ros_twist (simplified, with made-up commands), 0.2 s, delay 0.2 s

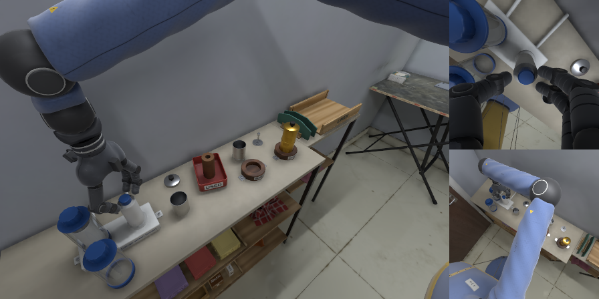R 752 193 164, -1 0 -100, 53 -85 0, 42, tips 0 -32 176, 15 32 178, -15 32 178. Base. Camera 332 200 620, 55 -50 -68, -68 -73 -1

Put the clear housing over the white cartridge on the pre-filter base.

twist: {linear: {x: -0.042, y: 0.044, z: 0.103}, angular: {x: 0.01, y: 0.01, z: 0.17}}
gripper: {position: 0.052}
thumb: {thumb_x: 0.000, thumb_y: -0.031, thumb_z: 0.000}
index: {index_x: 0.000, index_y: 0.018, index_z: 0.001}
middle: {middle_x: 0.000, middle_y: 0.023, middle_z: 0.000}
cmd_vel: {linear: {x: 0.000, y: 0.000}, angular: {z: 0.00}}
